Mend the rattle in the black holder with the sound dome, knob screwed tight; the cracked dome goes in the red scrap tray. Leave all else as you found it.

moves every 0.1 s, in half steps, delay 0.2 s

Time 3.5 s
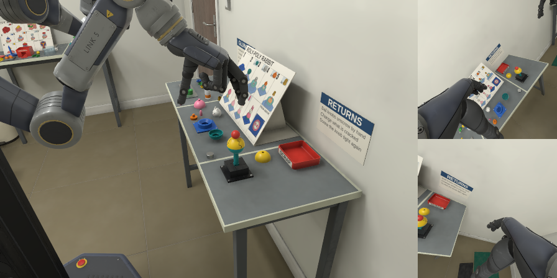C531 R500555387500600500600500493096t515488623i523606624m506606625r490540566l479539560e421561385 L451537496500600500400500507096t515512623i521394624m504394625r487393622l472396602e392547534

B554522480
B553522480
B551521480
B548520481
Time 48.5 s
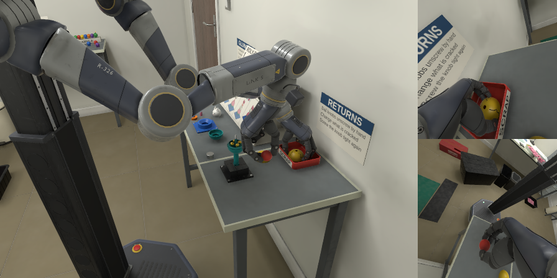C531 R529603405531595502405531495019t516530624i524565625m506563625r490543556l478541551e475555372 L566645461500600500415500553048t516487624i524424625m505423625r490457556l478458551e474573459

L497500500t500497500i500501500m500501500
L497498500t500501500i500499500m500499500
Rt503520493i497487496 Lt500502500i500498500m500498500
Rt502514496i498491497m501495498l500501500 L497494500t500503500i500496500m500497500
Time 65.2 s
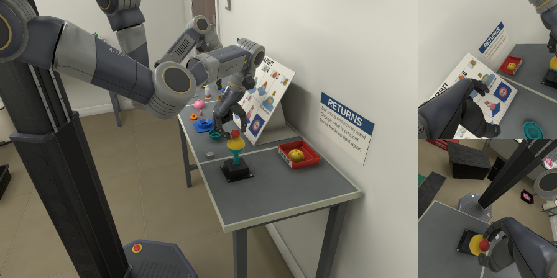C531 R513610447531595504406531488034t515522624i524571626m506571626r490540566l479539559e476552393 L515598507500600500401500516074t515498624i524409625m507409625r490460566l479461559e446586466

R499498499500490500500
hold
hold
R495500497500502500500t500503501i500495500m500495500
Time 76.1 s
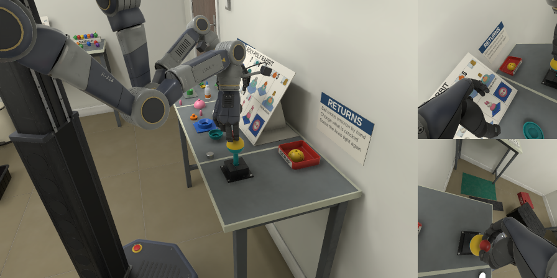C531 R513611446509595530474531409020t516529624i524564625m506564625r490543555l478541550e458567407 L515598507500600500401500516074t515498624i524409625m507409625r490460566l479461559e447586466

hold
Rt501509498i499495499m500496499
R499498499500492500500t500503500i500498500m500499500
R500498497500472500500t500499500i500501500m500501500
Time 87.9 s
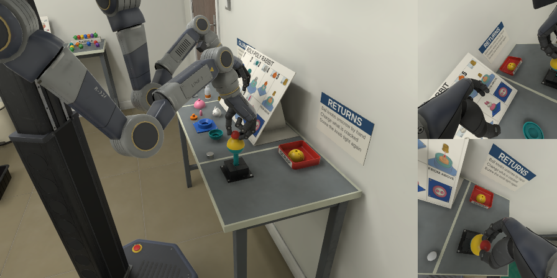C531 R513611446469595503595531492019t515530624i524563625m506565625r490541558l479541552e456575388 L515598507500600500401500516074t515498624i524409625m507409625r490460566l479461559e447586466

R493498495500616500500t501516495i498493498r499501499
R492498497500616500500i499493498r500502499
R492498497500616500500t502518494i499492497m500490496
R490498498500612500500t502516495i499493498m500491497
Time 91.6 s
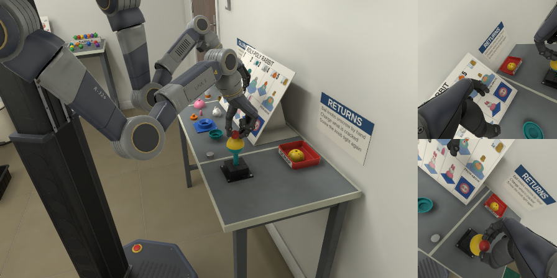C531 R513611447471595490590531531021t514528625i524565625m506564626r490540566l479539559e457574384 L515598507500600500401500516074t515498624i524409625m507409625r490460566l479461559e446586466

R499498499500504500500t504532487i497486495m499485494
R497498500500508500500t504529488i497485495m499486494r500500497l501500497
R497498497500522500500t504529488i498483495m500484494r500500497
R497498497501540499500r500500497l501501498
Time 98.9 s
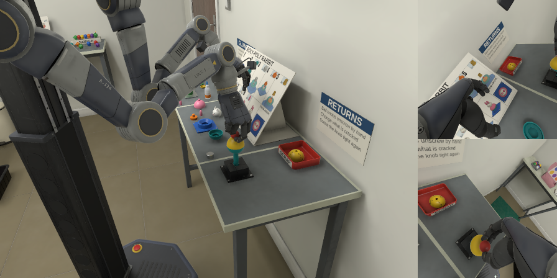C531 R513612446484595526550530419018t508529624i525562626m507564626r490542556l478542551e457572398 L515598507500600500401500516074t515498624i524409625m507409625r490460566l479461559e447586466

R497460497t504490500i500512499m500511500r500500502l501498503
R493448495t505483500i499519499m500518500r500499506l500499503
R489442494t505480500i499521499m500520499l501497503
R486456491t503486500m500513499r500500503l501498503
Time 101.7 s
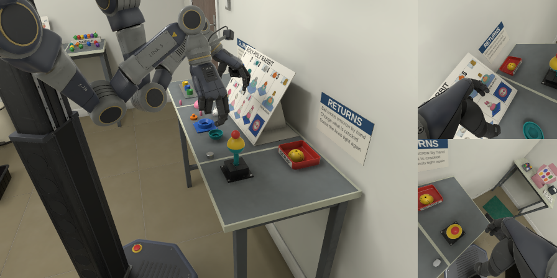C531 R496587436483595526550531419070t515504624i524589625m507590625r490540566l479539560e427571425 L515598507500600500401500516074t515498624i524409625m507409625r490460566l479461559e446586466

hold
hold
hold
hold
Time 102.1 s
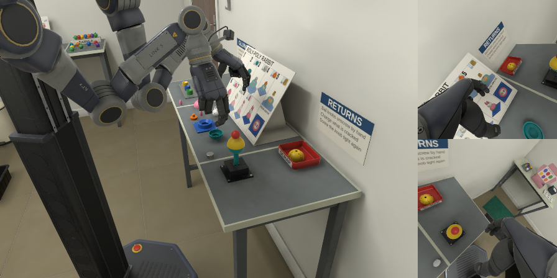C531 R496587436483595526550531419070t515504624i524589625m507590625r490540566l479539560e427571425 L515598507500600500401500516074t515498624i524409625m507409625r490460566l479461559e446586466

hold
hold
hold
hold
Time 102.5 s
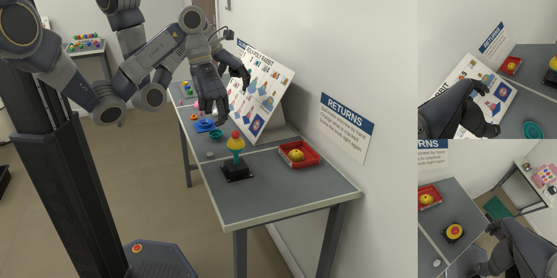C531 R496587436483595526550531419070t515504624i524589625m507590625r490540566l479539560e427571425 L515598507500600500401500516074t515498624i524409625m507409625r490460566l479461559e446586466

done
